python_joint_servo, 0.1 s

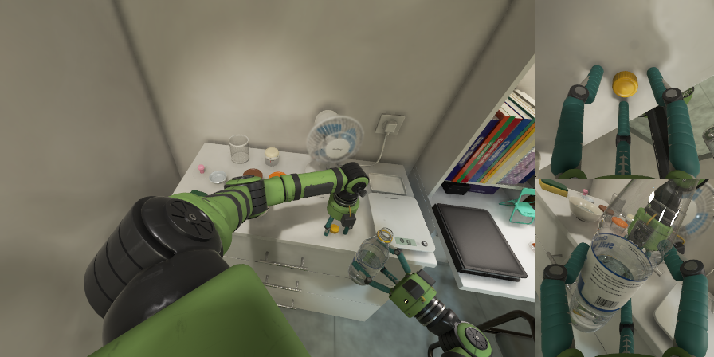R joints 22 -7 -19 58 -86 70 -159, 465 153 114, 0 100 0, 50 0 86, 83. L joints 39 36 -43 75 50 -89 -128, 516 291 14, 0 0 -100, 50 -87 0, 58. Torso joints 741. Camera 96 67 662, 40 58 -71, 82 -57 0
right.servo_j([0.388, -0.124, -0.326, 1.020, -1.507, 1.224, -2.767])
right.gripper.move(0.083)
left.servo_j([0.689, 0.627, -0.744, 1.302, 0.871, -1.555, -2.235])
left.gripper.move(0.058)
torso.move(0.741)

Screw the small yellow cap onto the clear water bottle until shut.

right.servo_j([0.387, -0.123, -0.327, 1.024, -1.507, 1.224, -2.764])
right.gripper.move(0.075)
left.gripper.move(0.018)
